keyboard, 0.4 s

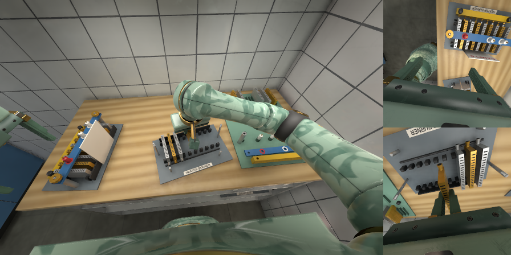R -13 387 284, -9 95 29, -95 1 -32, 11. L -363 268 115, 0 100 1, 8 -1 100, 110. Base. Camera 516, 0 79 61, 100 0 0

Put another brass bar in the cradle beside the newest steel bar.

R> a15 f24 s14 x11
